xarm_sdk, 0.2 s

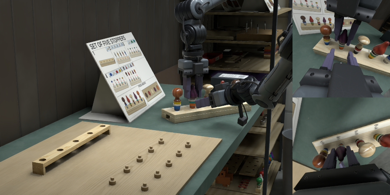R 496 -59 82, -1 0 -100, -84 -54 0, 33. L 451 -20 63, 70 -61 -36, -66 -75 0, 43. Base. Camera 370 1478 439, 18 -96 -23, -98 -18 -1
right.set_servo_cartesian([495.5, -59.1, 82.4, 179.8, 0.3, -57.0])
right.set_gripper_position(301)
left.set_servo_cartesian([451.2, -19.8, 63.4, 179.9, -69.1, -41.0])
left.set_gripper_position(390)
base.move(0.0, 0.0, 0.0)

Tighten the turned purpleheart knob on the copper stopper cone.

right.set_servo_cartesian([495.7, -60.1, 80.4, 179.8, 0.3, -84.0])
right.set_gripper_position(213)
left.set_servo_cartesian([451.1, -19.8, 63.4, 179.9, -69.1, -41.0])
base.move(0.0, 0.2, 0.0)
